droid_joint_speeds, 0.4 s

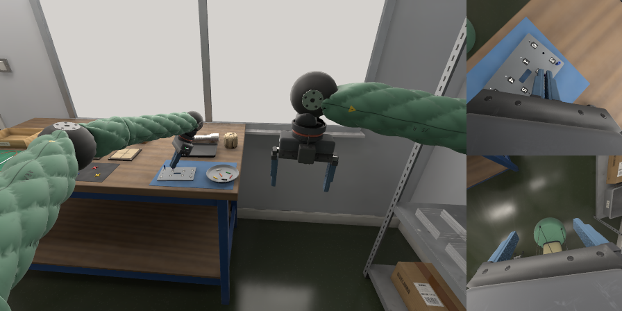R joints 96 36 -82 118 -81 98 -98, 639 -49 230, 0 0 -100, 0 -100 0, 110. L joints 91 31 -106 52 84 -104 148, 974 442 32, -31 40 -86, 78 62 0, 4. Torso joints 618. Camera 156 18 553, 86 17 -47, 19 -98 0

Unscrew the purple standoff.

[0.00, 0.00, 0.00, 0.00, 0.00, 0.00, 0.00, 0.00, 0.00, 0.00, 0.00, -0.01, 0.00, 0.00, -0.01, 0.87, 0.000]
